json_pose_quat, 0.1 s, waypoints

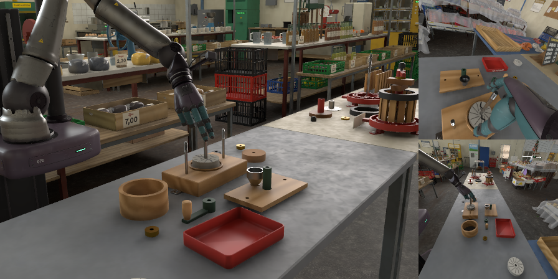R 426 305 142, 23 24 -94, 72 -69 0, 90, tips 15 -6 124, 24 99 126, 6 100 125, -10 40 65, -21 39 59. Base. Camera 1155 -554 446, -62 74 -28, 77 64 -1
{"arm": {"position": [0.426, 0.305, 0.142], "rotation": [0.065, -0.908, -0.385, -0.153], "gripper": 0.090, "thumb": [0.015, -0.006, 0.124], "index": [0.024, 0.099, 0.126], "middle": [0.006, 0.100, 0.125], "ring": [-0.010, 0.040, 0.065], "little": [-0.021, 0.039, 0.059]}, "base": [0.000, 0.000, 0.000]}

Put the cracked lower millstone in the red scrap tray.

{"arm": {"position": [0.425, 0.304, 0.077], "rotation": [0.066, -0.900, -0.405, -0.150], "gripper": 0.091, "thumb": [0.015, -0.005, 0.124], "ring": [-0.010, 0.040, 0.066], "little": [-0.021, 0.040, 0.059]}}
